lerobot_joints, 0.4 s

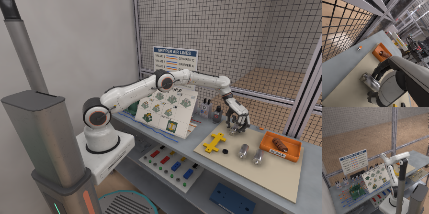R joints 40 67 40 -63 81 50, 574 -606 42, -17 4 -98, -23 -97 0, 50, tips 21 31 177, 34 102 178, 9 102 177, -14 57 93, -30 55 85. Torso joints 571. Base. Camera -408 -561 640, 80 39 -45, 43 -90 -2
{"j1.pos": 40.3, "j2.pos": 66.7, "j3.pos": 40.0, "j4.pos": -63.3, "j5.pos": 81.1, "j6.pos": 50.1, "grip.pos": 37, "thumb_x.pos": 21.3, "thumb_y.pos": 30.9, "thumb_z.pos": 176.6, "index_x.pos": 33.8, "index_y.pos": 102.0, "index_z.pos": 177.7, "middle_x.pos": 9.3, "middle_y.pos": 102.3, "middle_z.pos": 177.5, "ring_x.pos": -13.8, "ring_y.pos": 56.8, "ring_z.pos": 93.3, "little_x.pos": -30.0, "little_y.pos": 55.3, "little_z.pos": 84.8, "t1.pos": 571.0, "forward.pos": 0.0, "left.pos": 0.0, "turn_left.pos": 0.0}

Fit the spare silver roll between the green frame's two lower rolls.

{"j1.pos": 40.3, "j2.pos": 66.6, "j3.pos": 40.2, "j4.pos": -63.2, "j5.pos": 81.0, "j6.pos": 50.3, "grip.pos": 29, "thumb_x.pos": 21.3, "thumb_y.pos": 35.9, "thumb_z.pos": 176.6, "index_x.pos": 33.8, "index_y.pos": 96.3, "index_z.pos": 177.7, "middle_x.pos": 9.3, "middle_y.pos": 96.6, "middle_z.pos": 177.5, "ring_x.pos": -13.8, "ring_y.pos": 56.8, "ring_z.pos": 93.3, "little_x.pos": -30.2, "little_y.pos": 55.7, "little_z.pos": 84.5, "t1.pos": 571.0, "forward.pos": 0.2, "left.pos": 0.0, "turn_left.pos": 0.0}
